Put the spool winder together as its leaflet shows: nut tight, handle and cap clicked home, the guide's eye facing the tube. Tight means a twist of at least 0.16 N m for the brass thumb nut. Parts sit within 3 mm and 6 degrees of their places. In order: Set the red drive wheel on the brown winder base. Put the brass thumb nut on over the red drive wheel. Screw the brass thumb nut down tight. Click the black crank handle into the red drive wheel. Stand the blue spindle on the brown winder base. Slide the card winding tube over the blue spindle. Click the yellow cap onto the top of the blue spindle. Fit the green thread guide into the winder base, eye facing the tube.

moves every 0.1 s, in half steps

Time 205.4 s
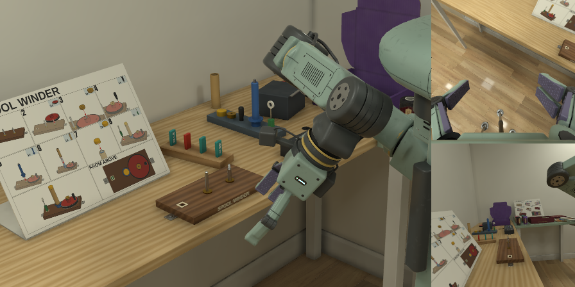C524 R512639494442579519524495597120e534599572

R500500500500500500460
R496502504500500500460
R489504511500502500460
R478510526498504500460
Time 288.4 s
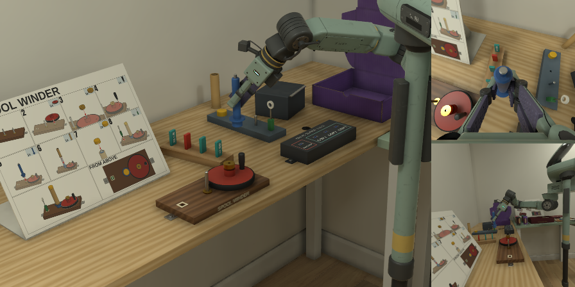C524 R506657674442576528543500590019e619634698

R466496394498466500500
R466498392498464500500e440508494
R466500394500466500500
R464502394500468500500
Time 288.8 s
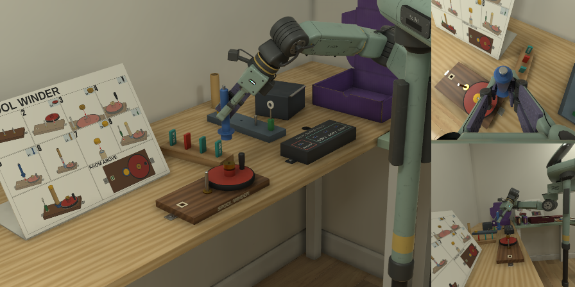C524 R498657652437576513520500598019e607634697

R463504396500470500500
R465508396500472500500
R467510403500476502500
R472512417498482502500
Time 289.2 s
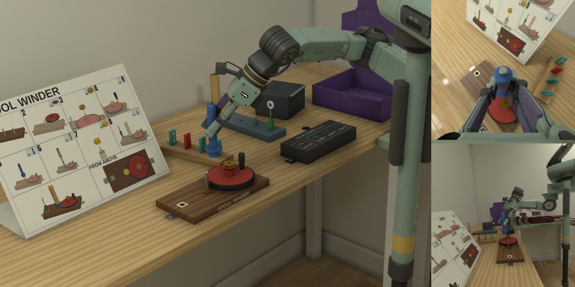C524 R491658631435576501500499600019e592633693

R479512440498490500500
R487512465500494500500
R494508483
R498504496
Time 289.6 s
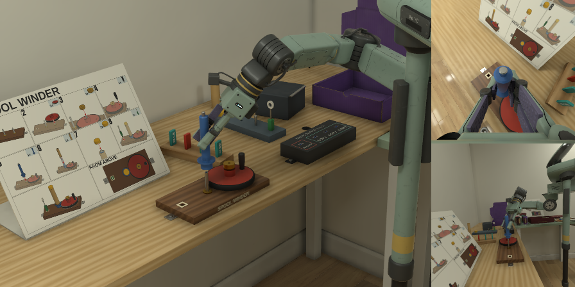C524 R487660623435576497495499600019e585633691

R500502498
hold
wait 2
R500502500
R500504500
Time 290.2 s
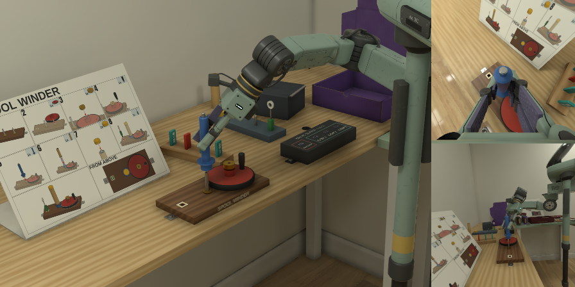C524 R487661622435576497495499600019e585634691

R498508500
R498508502
R500510500
R500510500
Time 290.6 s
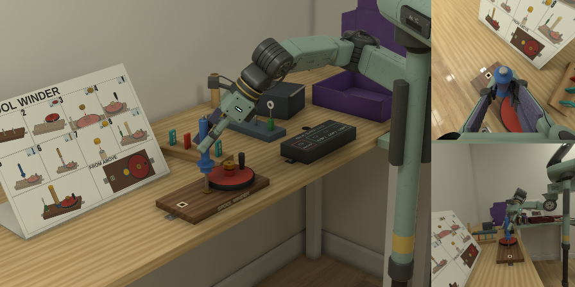C524 R487663622435576497495500600019e585634691

R500510500
R500510500
R500512500
R500512500
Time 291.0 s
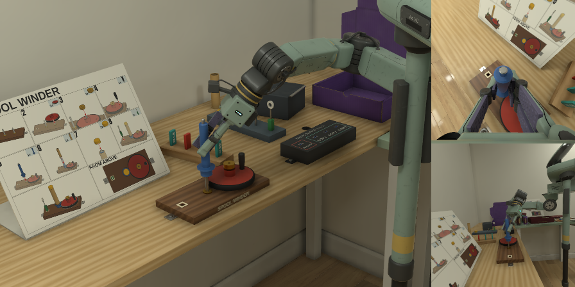C524 R487665622435576497495499600019e585636691

R500512500
R500512500
R500512500
R500510500
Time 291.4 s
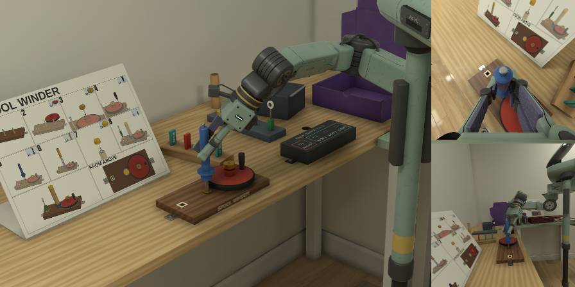C524 R487667622435576497495499600019e585637691

R500510500
R500512500
R500512500
R500512500
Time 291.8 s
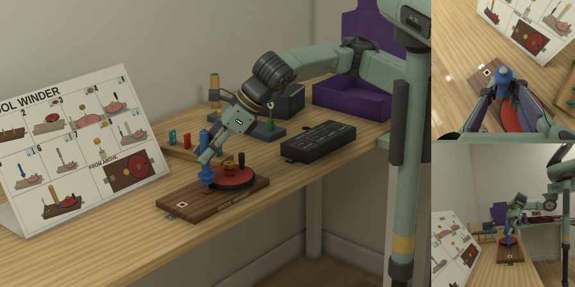C524 R487670622435576497495499600019e585638691

R500510500
R500510500
R500512500
R500512500
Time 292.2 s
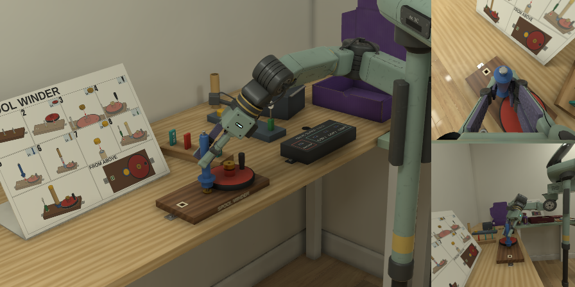C524 R487672622435576497495500600019e586640691

R500512500
R500510500
R500512500
R500510500500500500516
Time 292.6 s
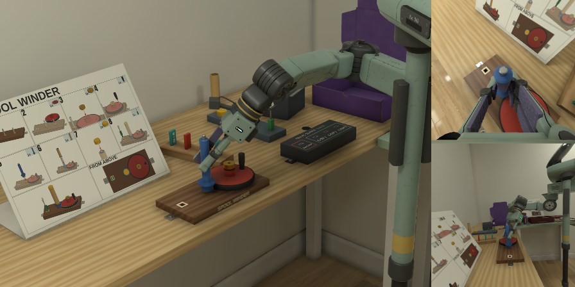C524 R487675622435576497495500600019e586641691

R500506500
R500502500
hold
hold
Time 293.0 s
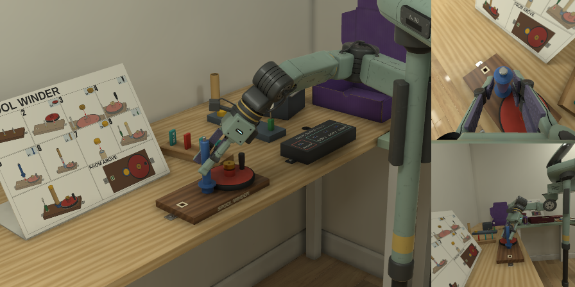C524 R487675622435576497495500600035e586641691

hold
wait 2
R510490501
R520480504
R537466513
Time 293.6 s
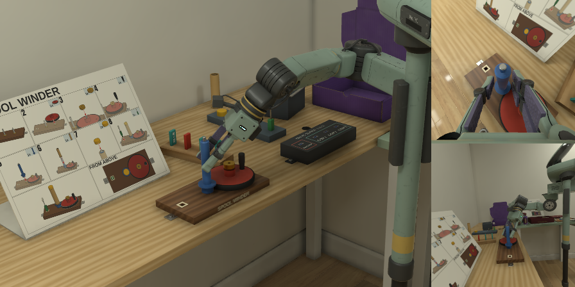C524 R490673623435576497495500600035e587641692

R550460529500502500517
R551466557500506500500
R542478586500510500500
R528490607498514500500
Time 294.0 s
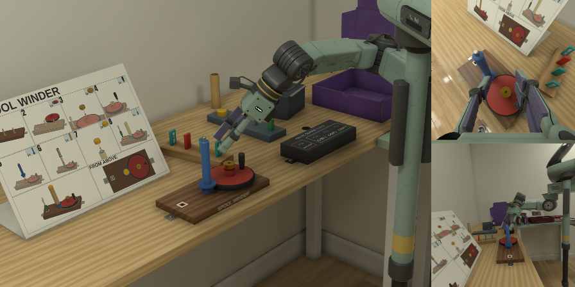C524 R500666636435576500500499600051e602639696

R520498612498514502500
R511500620500516502500
R507502619502518502500
R503502619502518502500
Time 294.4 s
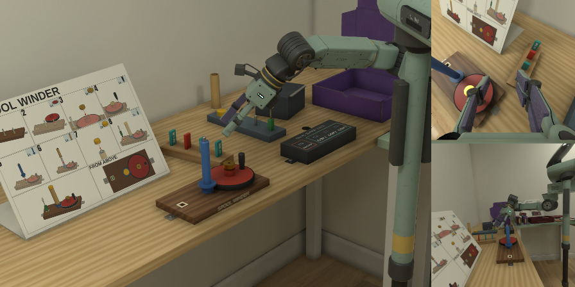C524 R502667660434575508512500599052e618642698

R503502619500518502500
R503502617500520500500
R501502615502520502500
R499502616502522502500
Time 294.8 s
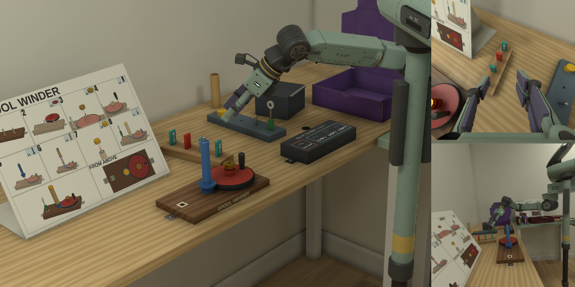C524 R503667685435574517525500597052e626644698

R499502618502522502500
R499502618502520502500
R499502616502520502500
R499502616502520502500
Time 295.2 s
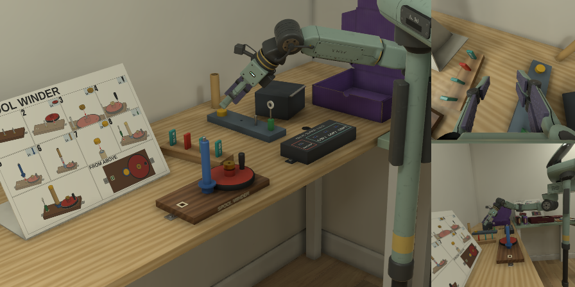C524 R503667709437573526539500592052e629645697

R497502616502520502500
R497502616502520502500
R497502616502518500500
R497502618502518500500
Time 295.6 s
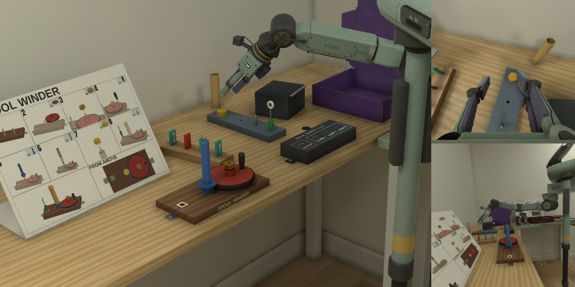C524 R503668734441573534550500586052e626645697

R497502618502516502500
R496504614502514502500
R496506610502514502500
R496506592502510502500
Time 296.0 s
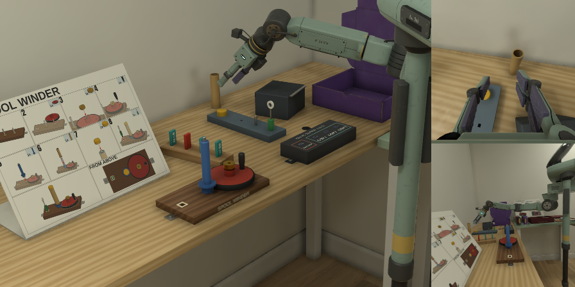C524 R502669757444573540559501581052e619644698

R495506574502506500500
R494506546502504500500
R492506523
hold
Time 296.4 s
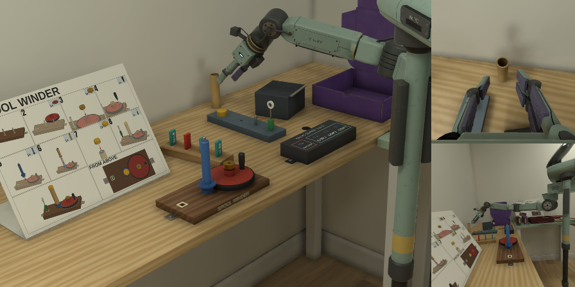C524 R501671766445572542560500580052e613644698

hold
hold
hold
R496504502
R491510505
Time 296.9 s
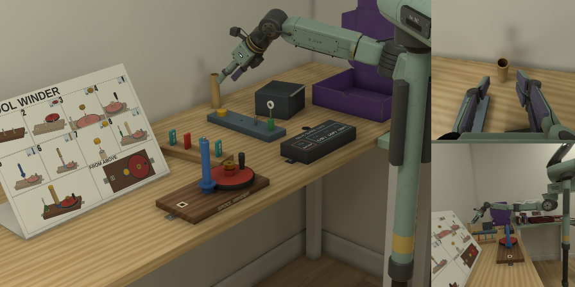C524 R501671766445572542561500580052e613644698

R483520510
R478528516
R470534519
R470538521
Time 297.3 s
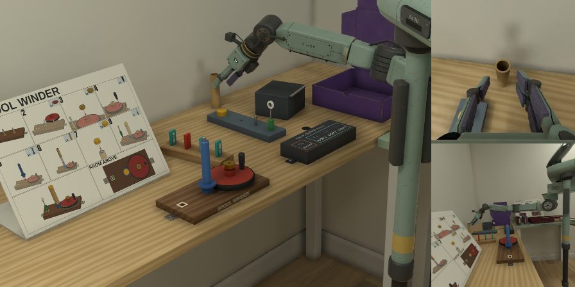C524 R497676769445572542560500580052e607646697

R472534520
R476530518502500500469
R485518511
R491510505
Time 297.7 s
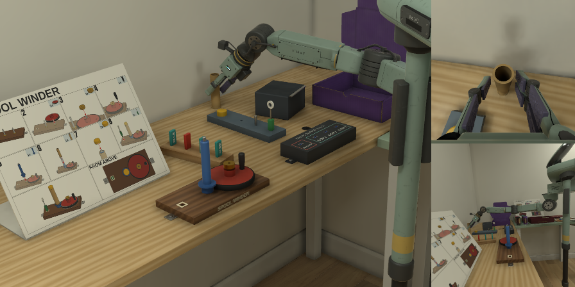C524 R492683773445572542560500580045e600648695

R496504504
R498502502
hold
hold
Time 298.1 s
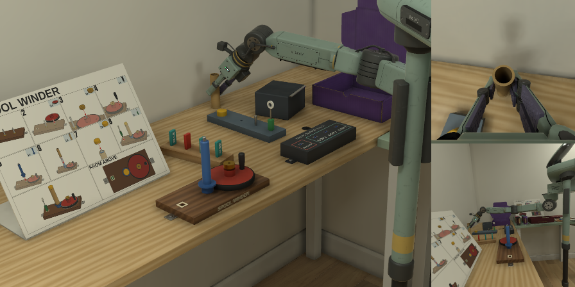C524 R491683773445572542560500580026e599648695

R500488498
R499478490500500500495
R499466470500498500500
R497462445500496500500
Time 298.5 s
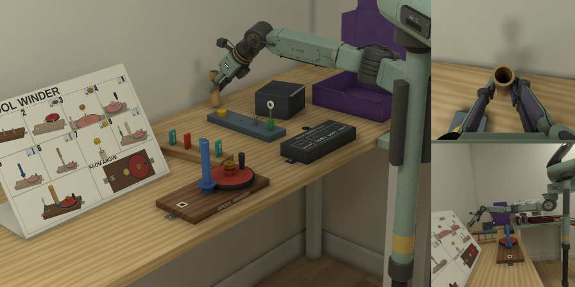C524 R491679770445572542560499580026e601646696

R493458421498492500500
R493456405498488500500
R493456397498486500500e534496505
R494460393500484500500e530494505
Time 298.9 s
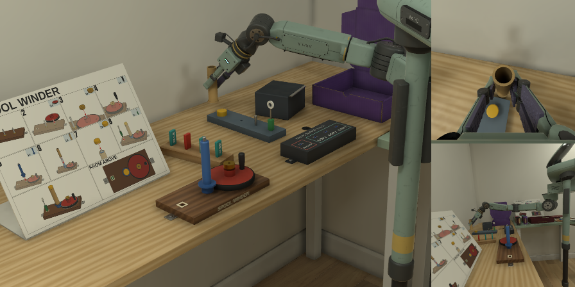C524 R490670752442572538554499584026e609644697

R494466393498484500500e528492503
R496466391498482500500e524492502
R494466389498482500500e516490501
R494470389500480500500
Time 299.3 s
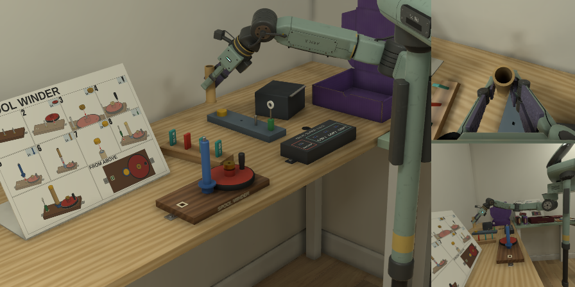C524 R489663730437571531544500590026e614642698

R496470391498480500500
R496470391498480500500
R496472389498480498500
R496472387500480498500
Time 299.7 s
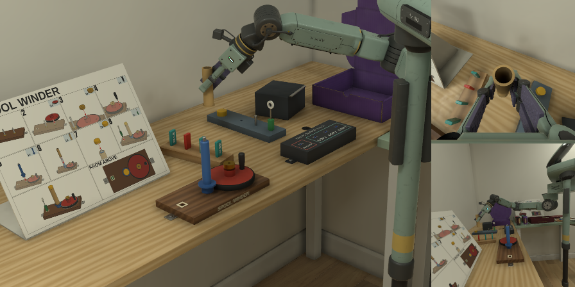C524 R488657707434572522532500595026e615639698

R498472387500482500500
R498474387498482500500
R498476389498482500500
R496476389500482500500
